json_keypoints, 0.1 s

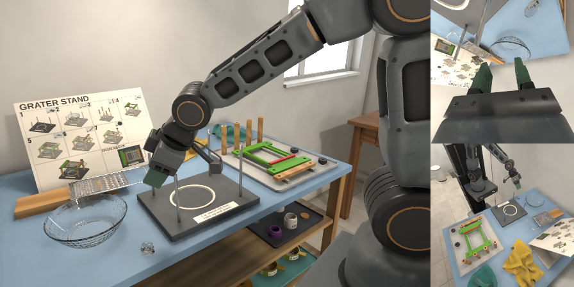R 480 193 1031, 54 17 -83, -65 71 -27, 45. Base. Camera 7 486 1305, 66 -66 -36, -71 -70 -2
{"arm": {"points": [415.8, 172.5, 1130.5, 501.2, 170.5, 1040.2, 459.1, 216.3, 1022.6]}, "base": [0.0, 0.0, 0.000]}

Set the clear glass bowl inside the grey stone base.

{"arm": {"points": [437.1, 217.7, 1104.8, 524.3, 220.4, 1016.2, 471.9, 246.7, 989.0]}}
